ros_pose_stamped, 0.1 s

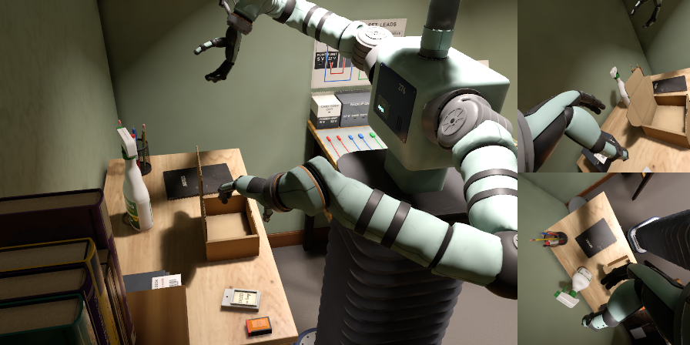R 497 -176 412, 90 26 -34, -34 -6 -94, 58, tips 13 4 105, 18 74 106, 3 74 105. L 453 233 273, 8 -41 -91, -80 51 -30, 72, tips 13 3 105, 18 -82 105, 4 -82 106. Base. Camera 549 881 773, -15 -83 -54, -98 17 1
right_pose: {position: {x: 0.4975, y: -0.1760, z: 0.4121}, orientation: {x: -0.645, y: 0.506, z: -0.334, w: 0.465}}
right_gripper: {position: 0.0578}
right_thumb: {thumb_x: 0.0127, thumb_y: 0.0039, thumb_z: 0.1046}
right_index: {index_x: 0.0177, index_y: 0.0742, index_z: 0.1056}
right_middle: {middle_x: 0.0035, middle_y: 0.0744, middle_z: 0.1053}
left_pose: {position: {x: 0.4533, y: 0.2333, z: 0.2728}, orientation: {x: 0.449, y: -0.868, z: 0.203, w: 0.059}}
left_gripper: {position: 0.0718}
left_thumb: {thumb_x: 0.0128, thumb_y: 0.0027, thumb_z: 0.1046}
left_index: {index_x: 0.0178, index_y: -0.0816, index_z: 0.1054}
left_middle: {middle_x: 0.0035, middle_y: -0.0817, middle_z: 0.1055}
base: {forward: 0.0000, left: 0.0000, turn_left: 0.000}

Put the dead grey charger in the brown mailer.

right_pose: {position: {x: 0.4971, y: -0.1757, z: 0.3962}, orientation: {x: -0.604, y: 0.567, z: -0.308, w: 0.467}}
right_gripper: {position: 0.0580}
right_thumb: {thumb_x: 0.0128, thumb_y: 0.0043, thumb_z: 0.1045}
right_middle: {middle_x: 0.0035, middle_y: 0.0746, middle_z: 0.1053}
left_pose: {position: {x: 0.4531, y: 0.2361, z: 0.2568}, orientation: {x: 0.413, y: -0.893, z: 0.175, w: 0.031}}
left_gripper: {position: 0.0720}
left_thumb: {thumb_x: 0.0129, thumb_y: 0.0033, thumb_z: 0.1049}
left_index: {index_x: 0.0177, index_y: -0.0811, index_z: 0.1057}
left_middle: {middle_x: 0.0035, middle_y: -0.0812, middle_z: 0.1057}
